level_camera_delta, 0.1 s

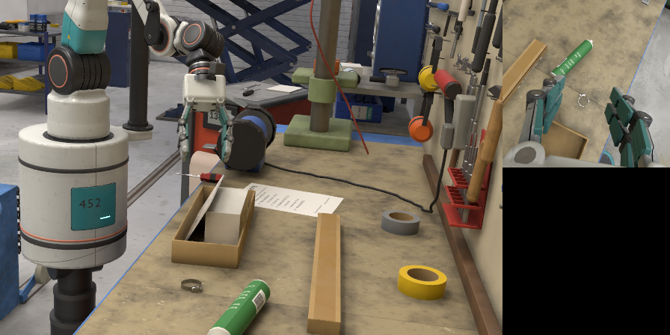R -70 331 1312, 10 79 -61, -99 1 -16, 70. Camera 1514, 2 27 96, 100 -7 0

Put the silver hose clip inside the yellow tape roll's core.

R493542472500500500499
